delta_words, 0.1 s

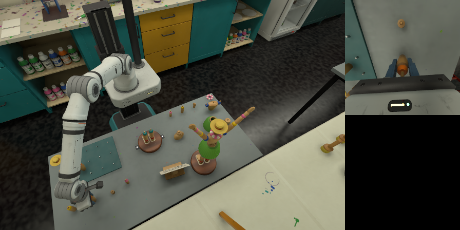R -374 904 146, 0 100 0, 45 0 -89, 28. Base. Camera 1662, 1 82 57, 100 -1 0

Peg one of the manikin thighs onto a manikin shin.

R right 1 up 5 away 1 tipaway 0 close 28 B500500500
